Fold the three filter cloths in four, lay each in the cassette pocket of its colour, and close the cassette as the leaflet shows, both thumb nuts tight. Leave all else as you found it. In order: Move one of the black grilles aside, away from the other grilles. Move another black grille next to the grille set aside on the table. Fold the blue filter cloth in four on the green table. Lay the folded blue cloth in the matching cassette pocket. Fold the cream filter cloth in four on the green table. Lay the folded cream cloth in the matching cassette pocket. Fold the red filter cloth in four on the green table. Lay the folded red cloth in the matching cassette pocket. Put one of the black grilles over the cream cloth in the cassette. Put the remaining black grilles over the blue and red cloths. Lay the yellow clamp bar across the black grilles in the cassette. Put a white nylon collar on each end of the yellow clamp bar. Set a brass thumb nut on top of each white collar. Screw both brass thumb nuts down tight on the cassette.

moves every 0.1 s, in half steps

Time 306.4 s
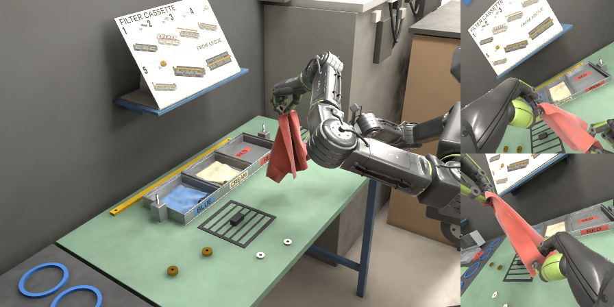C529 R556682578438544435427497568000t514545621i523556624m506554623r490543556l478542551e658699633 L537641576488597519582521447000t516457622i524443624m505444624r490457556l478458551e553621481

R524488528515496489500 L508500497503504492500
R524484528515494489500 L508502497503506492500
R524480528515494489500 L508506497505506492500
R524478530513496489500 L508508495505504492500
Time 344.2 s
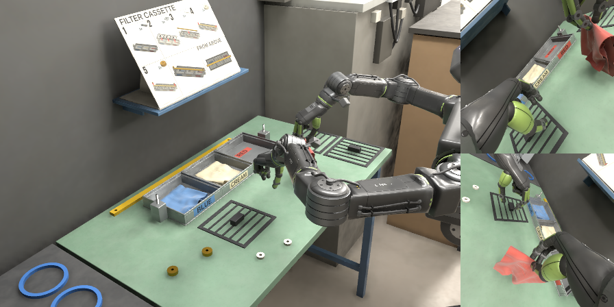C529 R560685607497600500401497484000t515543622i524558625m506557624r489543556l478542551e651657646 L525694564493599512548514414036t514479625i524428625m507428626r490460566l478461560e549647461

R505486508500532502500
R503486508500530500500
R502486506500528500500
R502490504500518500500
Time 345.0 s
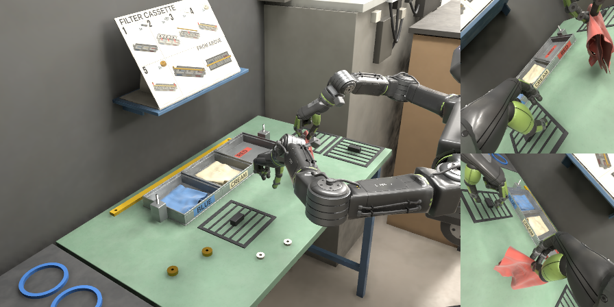C529 R560682609497600500401497510000t515543622i524558625m506557624r489543556l478542551e650655645 L525694564493599512548514414036t514479625i524428625m507428626r490460566l478461560e549647461

hold
hold
hold
hold
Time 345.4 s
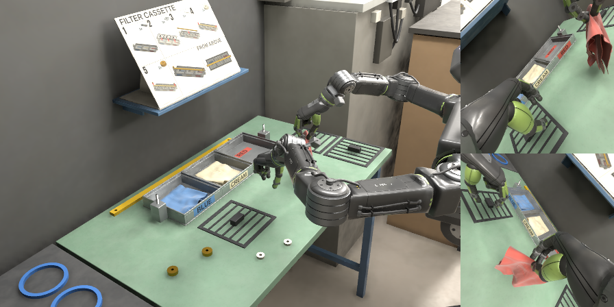C529 R560682609497600500401497510000t515543622i524558625m506557624r489543556l478542551e650655645 L525694564493599513548514414036t514479625i524428625m507428626r490460566l478461560e549647461

hold
hold
hold
hold
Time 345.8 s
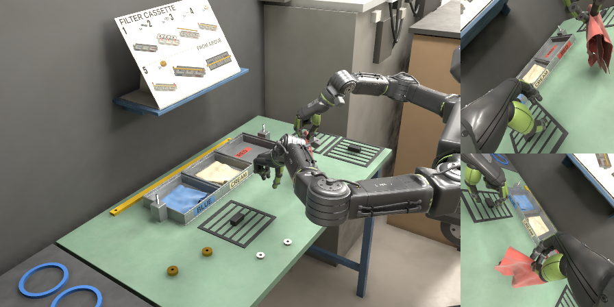C529 R560682609497600500401497510000t515543622i524558625m506557624r489543556l478542551e650655645 L525694564493599513548514414036t514479625i524428625m507428626r490460566l478461560e549647461

hold
hold
hold
hold
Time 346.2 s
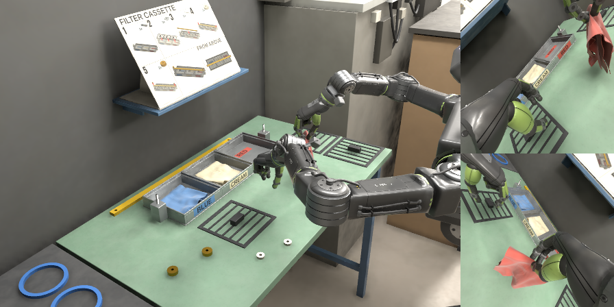C529 R560682609497600500401497510000t515543622i524558625m506557624r489543556l478542551e650655645 L525694564493599513548514414036t514479625i524428625m507428626r490460566l478461560e549647461

hold
hold
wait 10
B502499500
B510496500
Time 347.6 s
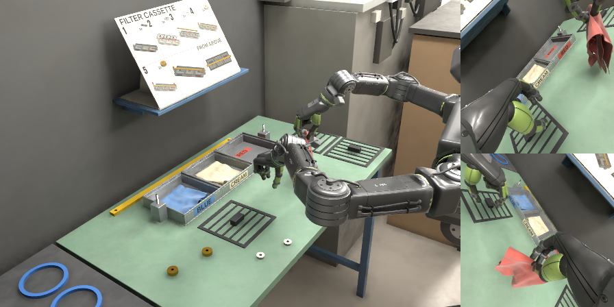C529 R560682610497600501401496510000t515543622i524558625m506557624r489543556l478542551e649655646 L524694564493599513548515414036t514479625i524428625m507428626r490460566l478461560e549647461

B522492500
B533488500
B542485500
B548483500
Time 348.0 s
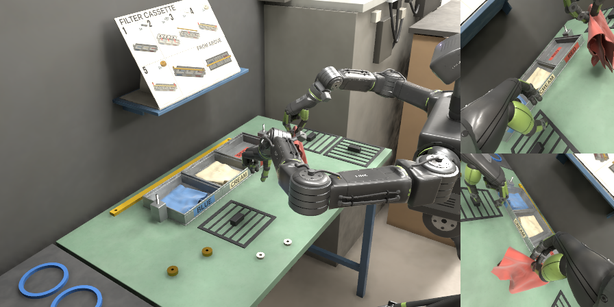C529 R549682622497600500401497510000t515543622i524558625m506557624r489543556l478542551e641655656 L514694577493599513548514414036t514479625i524428625m507428626r490460566l478461560e540647472

B550482500
B549482500
B545483501
B539486501
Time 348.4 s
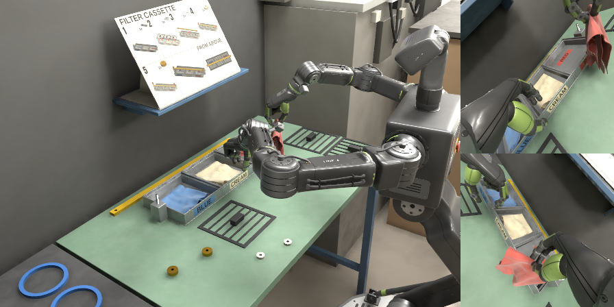C529 R535683640497600500401497510000t515543622i524558625m506557624r489543556l478542551e626655674 L500695594493599512548514414036t514479625i524428625m507428626r490460566l478461560e526647489

B530489500
B519493499
hold
hold
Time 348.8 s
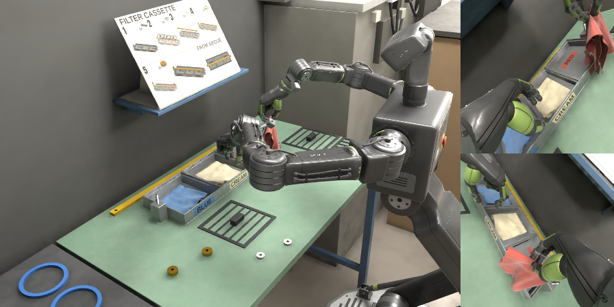C529 R531683646497600500401497510000t515543622i524558625m506557624r489543556l478542551e621655681 L495695600493599512548514413036t514479625i524428625m507428626r490460566l478461560e520646496

hold
hold
hold
hold
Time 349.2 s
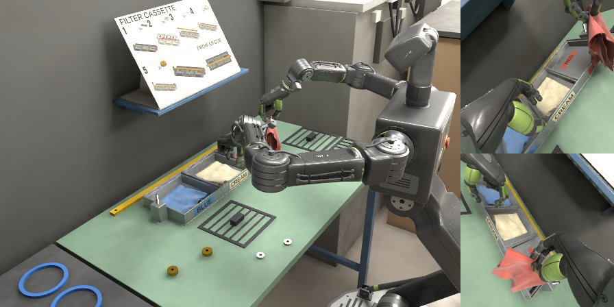C529 R531682645497600500401497510000t515543622i524558625m506557624r489543556l478542551e621655681 L495694599493599512548514414036t514479625i524428625m507428626r490460566l478461560e520647497

hold
hold
hold
hold
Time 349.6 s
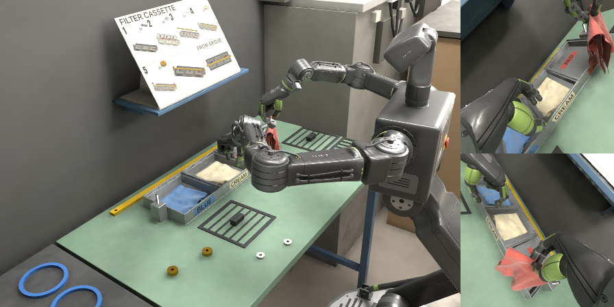C529 R531682645497600500401497510000t515543622i524558625m506557624r489543556l478542551e621655681 L496694600493599513548514414036t514479625i524428625m507428626r490460566l478461560e520647497

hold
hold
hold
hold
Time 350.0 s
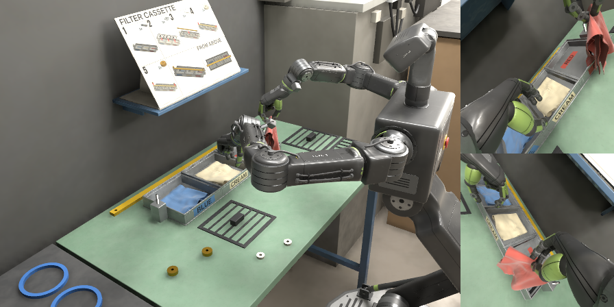C529 R531682645497600500401497510000t515543622i524558625m506557624r489543556l478542551e621655681 L496694600493599512548514414036t514479625i524428625m507428626r490460566l478461560e520647497

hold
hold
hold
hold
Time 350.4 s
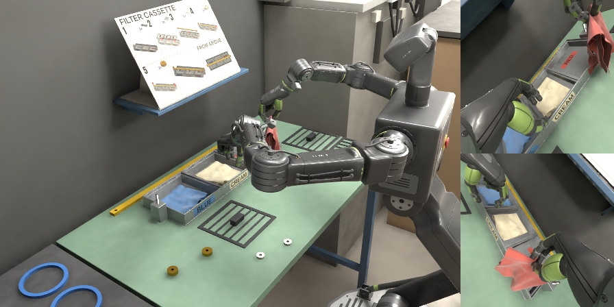C529 R531682645497600500401497510000t515543622i524558625m506557624r489543556l478542551e621655681 L496694600493599513548514414036t514479625i524428625m507428626r490460566l478461560e520647497

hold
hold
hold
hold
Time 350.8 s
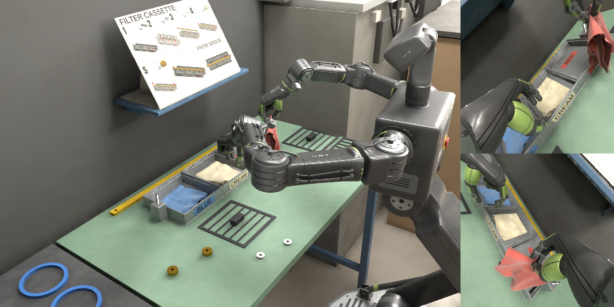C529 R531682645497600500401497510000t515543622i524558625m506557624r489543556l478542551e621655681 L496694600493599513548514414036t514479625i524428625m507428626r490460566l478461560e520647497

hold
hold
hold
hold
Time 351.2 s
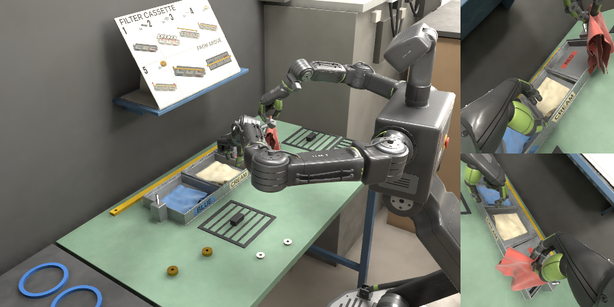C529 R531682645497600500401497510000t515543622i524558625m506557624r489543556l478542551e621655681 L496694600493599513548514414036t514479625i524428625m507428626r490460566l478461560e520647497

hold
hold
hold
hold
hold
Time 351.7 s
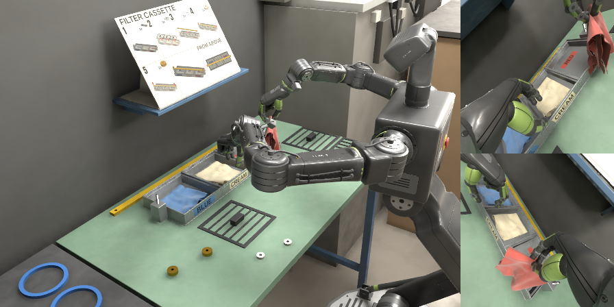C529 R531682645497600500401497510000t515543622i524558625m506557624r489543556l478542551e621655681 L496694600493599513548514414036t514479625i524428625m507428626r490460566l478461560e520647497

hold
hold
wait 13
R506500500500512502500
R508502499500524502500
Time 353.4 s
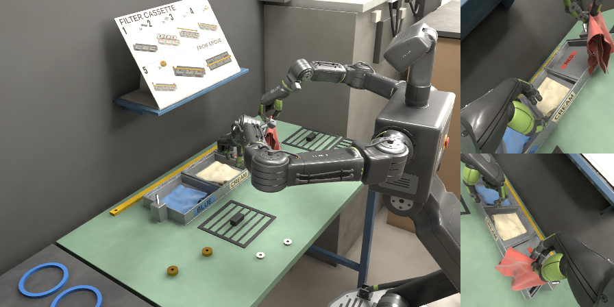C529 R531682645496600500401496513000t515543622i524558625m506557624r489543556l478542551e621655681 L496694600493599512548514414036t514479625i524428625m507428626r490460566l478461560e520647497

R510504499502528502500
R508504497502528504500
R508504497500528504500
R510504499500528502500
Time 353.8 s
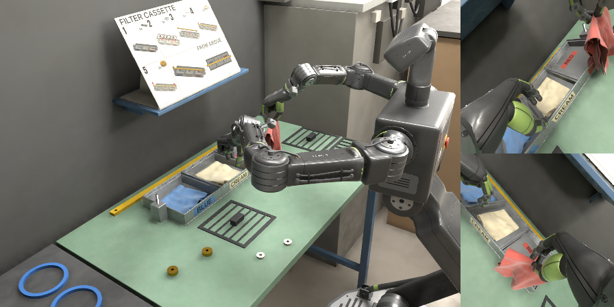C529 R533684645494600502406494534000t514543622i524557625m506557624r489543556l478542551e619655680 L496694600493599513548514414036t514479625i524428625m507428626r490460566l478461560e520647497

R510502499502528502500
R510502499502528502500
R508504497500528502500
R508506499500526502500
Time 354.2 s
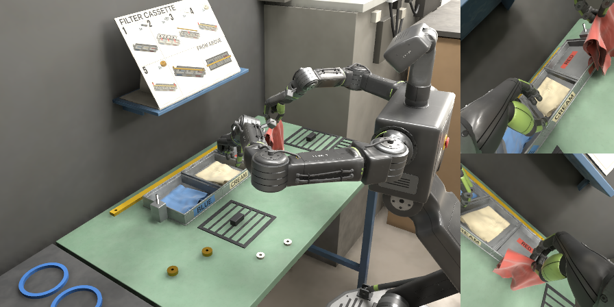C529 R534685645493600504416492553000t514543622i524557625m506557624r489543556l478542551e616655679 L496694600493599512548514414036t514479625i524428625m507428626r490460566l478461560e520647497

R502516502502516502500
R496528504
R492534507e502514500
R493534509e504510502
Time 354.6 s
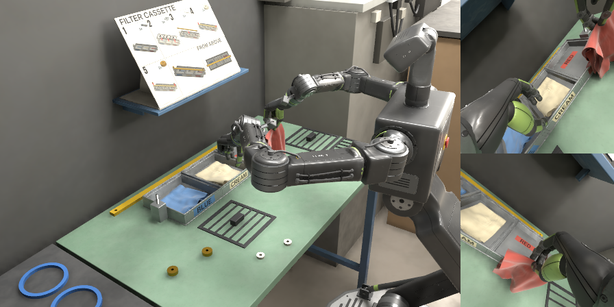C529 R533690646493600505420491559000t514543622i524557625m506557624r489543556l478542551e615658678 L496694600493599512548514414036t514479625i524428625m507428626r490460566l478461560e520646497

R483524515
R473516522
R470508524500500500500
R470508524
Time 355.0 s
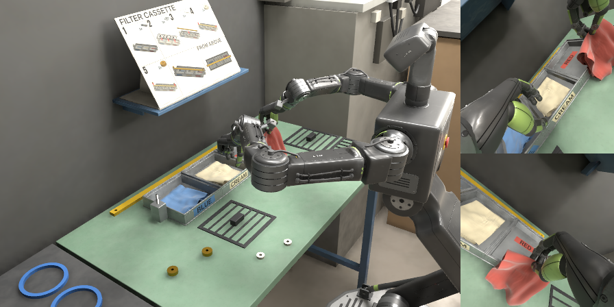C529 R529695649493600505420491559000t514543622i524557625m506557624r489543556l478542551e614659677 L496694600493599513548514414036t514479625i524428625m507428626r490460566l478461560e520647497

R470508524
R469510522
R470516524
R470524524
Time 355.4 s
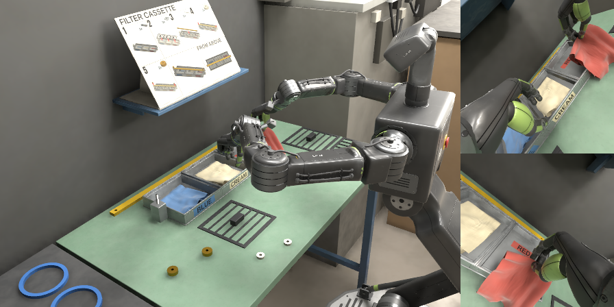C529 R521697655493600505420492559000t514543622i524557625m506557624r489543556l478542551e611661676 L496694600493599513548514414036t514479625i524428625m507428626r490460566l478461560e520646497

R470526524
R468526524
R468526524
R470526524
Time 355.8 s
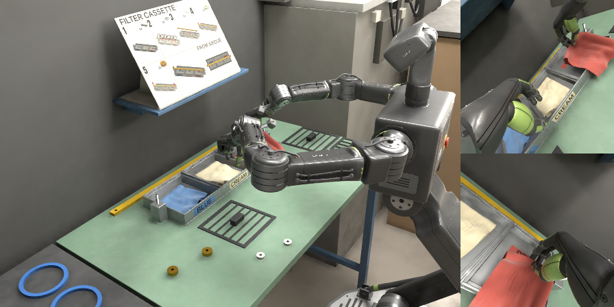C529 R513704661494600505420492559000t514543622i524557625m506557624r489543556l478542551e608664673 L496694600493599512548514414036t514479625i524428625m507428626r490460566l478461560e520646497

R475524522e485504489
R481522515
R483520515
R481520515
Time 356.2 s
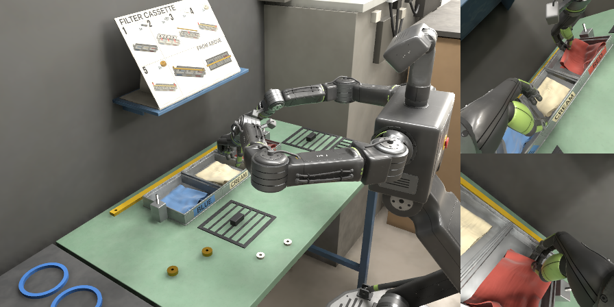C529 R508710665493600505420492559000t514543622i524557625m506557624r489543556l478542551e605665671 L496694600493599513548514414036t514479625i524428625m507428626r490460566l478461560e520647497

R481522515
R483522515
R483526513502500504500
R483528513504500506500
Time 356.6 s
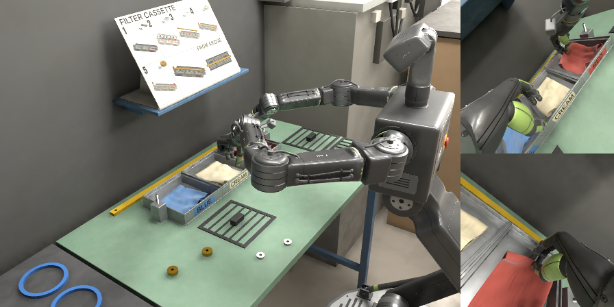C529 R503716668492600506420491559000t514543622i524557625m506557624r489543556l478542551e603668668 L495694600493599513548514414036t514479625i524428625m507428626r490460566l478461560e520647497

R485530515504500506500
R487528513504500506500
R493518509
hold
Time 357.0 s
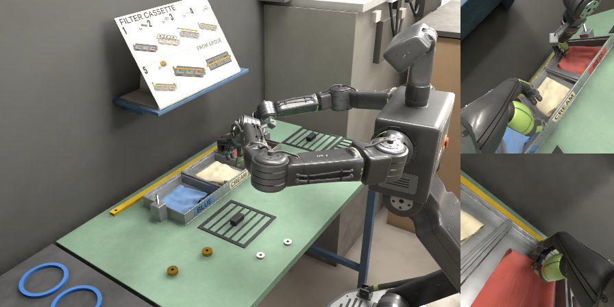C529 R500722671489599508420487558000t514543622i524557625m506557624r489543556l478542551e601671666 L496694600493599513548514414036t514479625i524428625m507428626r490460566l478461560e520647497

hold
R502496498500500502500
hold
hold
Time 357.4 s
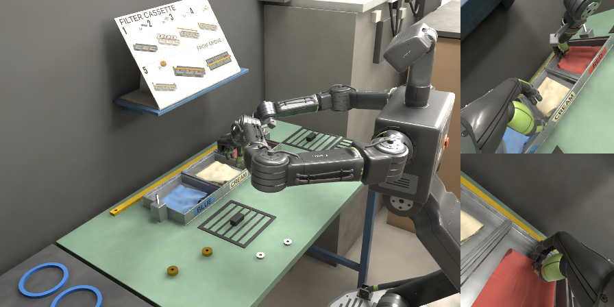C529 R500722671489599508420486558000t514543622i524557625m506557624r489543556l478542551e601671666 L496694600493599513548514414036t514479625i524428625m507428626r490460566l478461560e520647497

R500500502504500506500
R500502500509500513500
R500504500511500515500
R500502500511500513500
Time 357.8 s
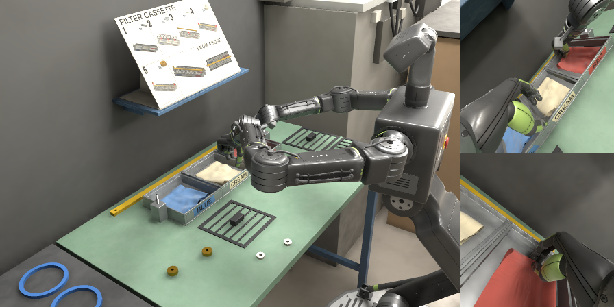C529 R499722671481597514421477557000t514543622i524557625m506557624r489543556l478542551e603673667 L496694600493599513548514414036t514479625i524428625m507428626r490460566l478461560e520647497

R500500500507500510500
hold
R502498500
hold
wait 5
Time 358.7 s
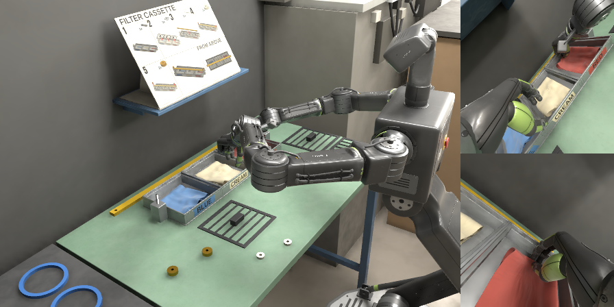C529 R498723671478596517422472557000t514543622i524557625m506557624r489543556l478542551e604674667 L496694600493599513548514414036t514479625i524428625m507428626r490460566l478461560e520647497

R504496498t504519491i497489496m500490495
Rt502507497i498496498m500497498r500500502l500500501e496492500
R504494500t501493501i500504500m500504500r501498507l501498504
R504490500t501488502i501506501m500506501r500498505l501498505
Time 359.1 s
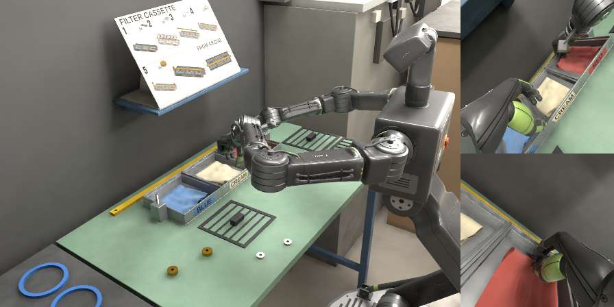C529 R499722671478596517422472557003t515540623i523558624m506558624r490541560l478541554e604673667 L496694600493599513548514414036t514479625i524428625m507428626r490460566l478461560e520647497

R506476498498500498500t501486502i501508501m500508501r500499503
R506458498498500496500i500505501m500505501r500500502
R506450496498500496500t500496500l500500502
R510448493496500496500t500498500i500502500m500502500r500500502
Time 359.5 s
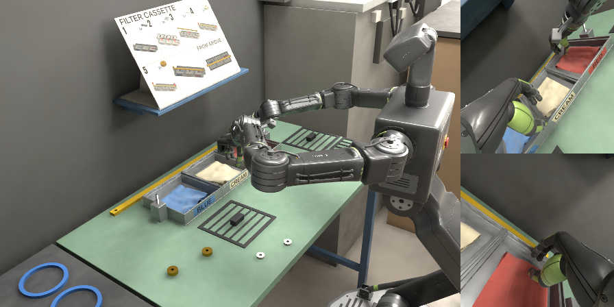C529 R500714670480597515422475557021t515529624i524565626m506565625r490541563l478540557e604670668 L496694600493599513548514414036t514479625i524428625m507428626r490460566l478461560e520647497

R527448488496494494500r500500502l500500502
R545446483495488492500t500497500i500503500m500503500r500500502
R555448480495484492500i500502500e538470534
R555448478495484492500t500497500i500503500m500503500r500499501l500499501e536470530
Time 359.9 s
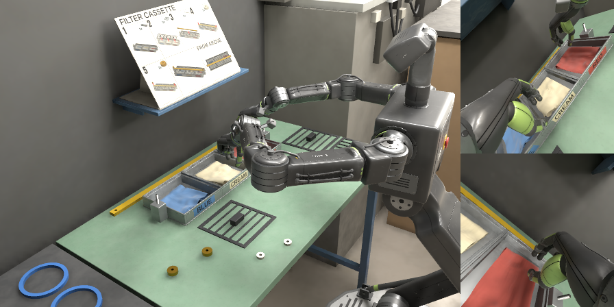C529 R507704667483598511417480552026t515526624i524567626m506567625r490541565l478540559e610664674 L496694600493599513548514414036t514479625i524428625m507428626r490460566l478461560e520647496

R555450476495484492500e534470526
R551452477493484492500l501499501
R533468486496490494500
hold
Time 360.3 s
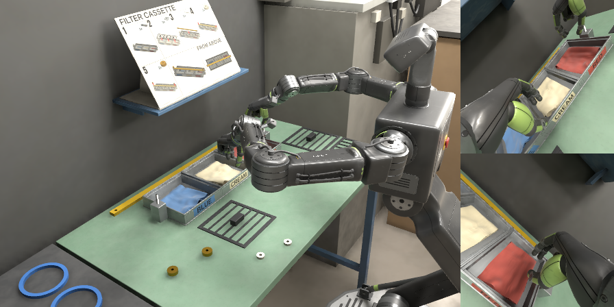C529 R517695662487599506411485543030t515525624i524569626m506569625r490540566l479539560e617659679 L496694600493599513548514414036t514479625i524428625m507428626r490460566l478461560e520647497

hold
hold
hold
hold
R539496507500486498500t500499500 L511496479500496500500
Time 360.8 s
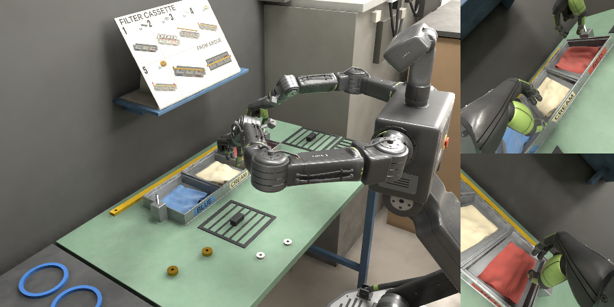C529 R517695662487599506411486543030t515525624i524569626m506569625r490540566l479539560e617659679 L496694600493599512548514414036t514479625i524428625m507428626r490460566l478461560e520647497

R575498513500472498500i500501500m500501500 L517494457500492500500
R591498518500468498500 L523492448500492500500
R591498516500468498500t500499500 L523494450500492500500
R589498516500468496500 L519496451500490500500
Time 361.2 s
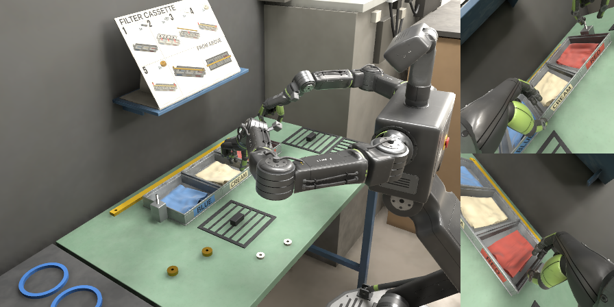C529 R535695665488599504404487523031t515524624i524570626m507570625r490540566l479539560e636659686 L499694590492599512553515417036t515479625i524428625m507428626r490460566l478461560e523647487

R587498518498468496500t500499500m500501500 L517496449498490500500t500499500i500501500
R585498516498466496500 L517494449498492500500
R587500516500466496500t500499500i500501500 L519494449500492500500
R589498516500468496500 L521496451500492500500
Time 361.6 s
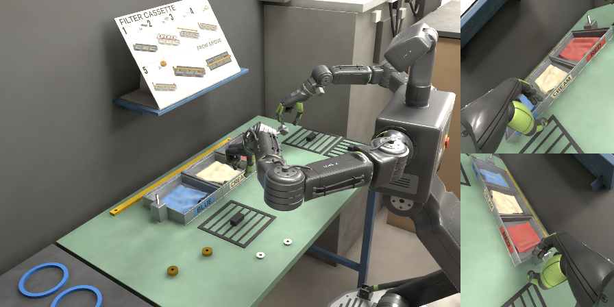C529 R553695669490599501401490499033t515523624i524571626m507571625r490540566l479539560e656658688 L503693579491599512559515420034t515478625i524429625m507428626r490460566l478461560e527648477

R589498514500468496500 L521496451500490498500
R584506504500466496500 L517496451498490498500
R582514495500466496500 L515498451498490498500
R581518489502466496500 L515498453498488498500
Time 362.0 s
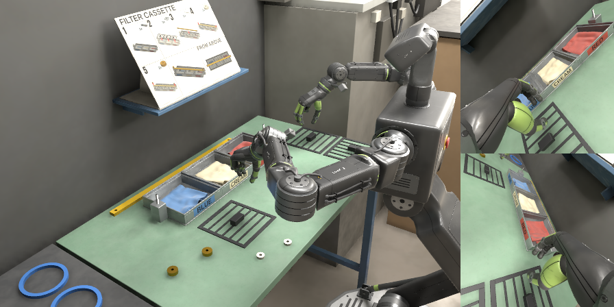C529 R572697670492600499404492475034t515523624i524571626m507571625r490540566l479539560e673656686 L506693568491599510565514425034t515478625i524429625m507428626r490460566l478461560e533649468

R581518487502466496500 L515498453498488498500
R581518487502466496500 L517498453498488498500
R581518489502466496500 L517498453498488498500
R581518489502466496500 L515498453498490498500
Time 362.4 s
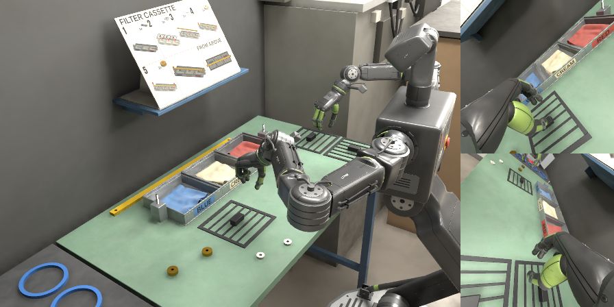C529 R587700667494600499412494454034t515523624i524571626m507571625r490540566l479539560e687654681 L509693559491599509571512431034t515478625i524429625m507428626r490460566l478461560e539650460

R581520489502466494500 L515498453498490498500
R581518487502466494500 L515498455498488498500
R581518487502466494500 L515498455498488498500
R581518489502466496500e540492475 L513498453498488498500
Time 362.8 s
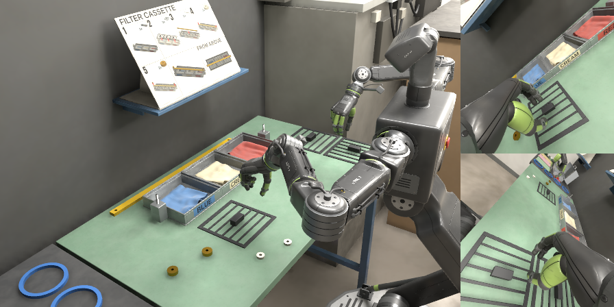C529 R607705664498600499428498431034t515523624i524571626m507571625r490540566l479539560e697650675 L513693548492599506577510437034t515478625i524429625m507428626r490460566l478461560e547651453

R575518489502468496500e536492474 L513500455498490498500
R546510493500480498500 L508500473498494498500
R516504497500492498500
hold
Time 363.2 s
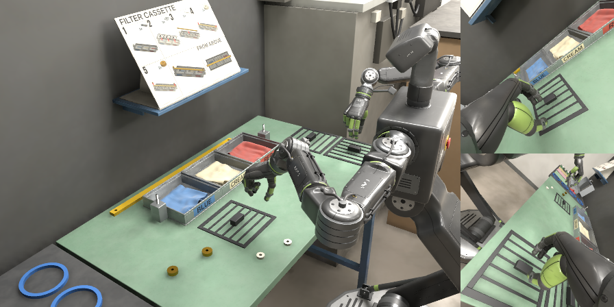C529 R618707662499600500440499420034t515523624i524571626m507571625r490540566l479539560e702648671 L515693541493600505580509441034t515478625i524429625m507428626r490460566l478461560e552652449

hold
R498498502
hold
L500498500
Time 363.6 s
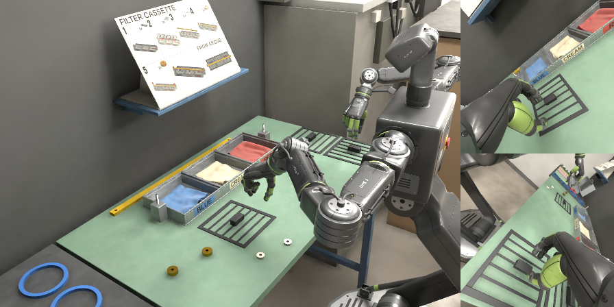C529 R618707663500600500440500420034t515523624i524571626m507571625r490540566l479539560e702648671 L514693542493600505580509441034t515478625i524429625m507428626r490460566l478461560e552652450

hold
hold
hold
R498522500
R498544498
